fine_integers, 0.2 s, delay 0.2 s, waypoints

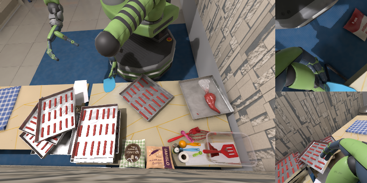R 570 13 588, 0 81 -59, 100 -4 -6, 118, tips 15 -28 141, 23 110 144, 6 110 144. L 441 151 333, 81 47 -35, 30 17 94, 27, tips 15 -20 147, 23 -62 144, 6 -62 144. Camera 648 750 1117, -28 -41 -87, -72 69 -9
56953,1333,58825,-17047,-15912,-8037,11810,1508,-2774,14082,2315,11016,14384,616,11043,14375,44131,15124,33338,10952,19022,13267,2710,1481,-2016,14690,2298,-6225,14404,628,-6226,14371

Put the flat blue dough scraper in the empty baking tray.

57015,1395,58875,-17047,-15918,-8047,11810,1507,-2774,14083,2316,11015,14384,617,11042,14376,45970,17222,33324,10926,19047,13248,2726,1488,-1987,14687,2302,-6240,14410,626,-6220,14395
